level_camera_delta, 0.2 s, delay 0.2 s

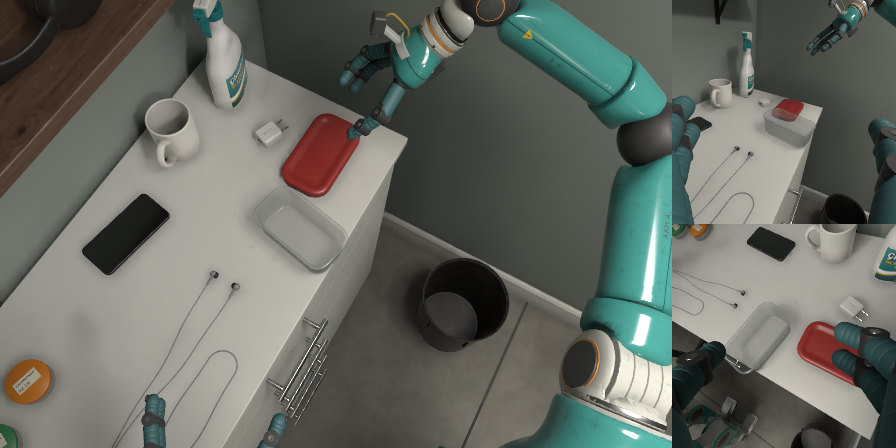R 37 702 489, -67 72 -17, -4 19 98, 82, tips 0 -54 145, 12 45 147, -12 45 147. L -130 711 57, 14 7 99, 99 -7 -14, 126, tips 0 75 145, 12 -74 147, -12 -74 147. Camera 962, 1 92 39, 100 -2 0

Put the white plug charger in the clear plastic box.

R451577541514483505484t500509500i500494500m500494500 L500501500500500500500
